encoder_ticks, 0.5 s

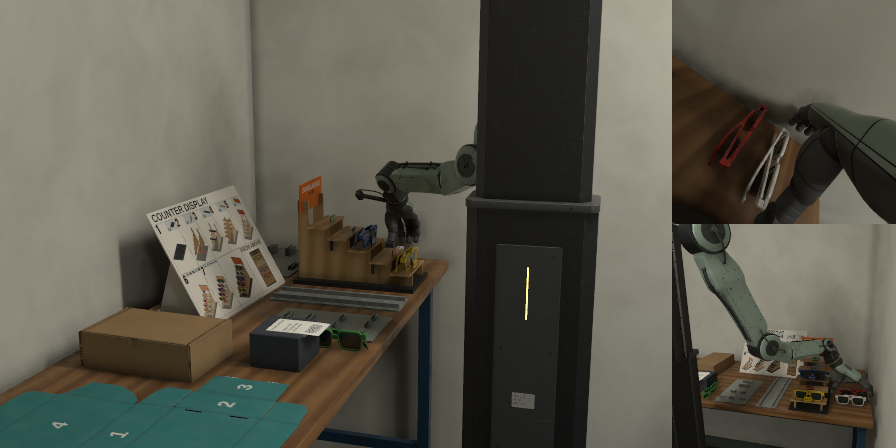R joints -54 22 62 -34 -66 65, 512 436 52, 0 0 -100, 100 -4 0, 115, tips 19 -28 139, 27 140 140, 5 140 141, -16 141 137. Torso joints 802. Base. Camera -1875 -138 656, 93 30 -21, 30 -95 -1
1435,2299,2754,1666,1302,2792,115,19,-28,139,27,140,140,5,140,141,-16,141,137,802,0,0,2048

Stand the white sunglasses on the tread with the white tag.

1435,2306,2710,1658,1331,2819,115,19,-28,138,27,140,140,5,139,141,-16,141,137,802,0,0,2048
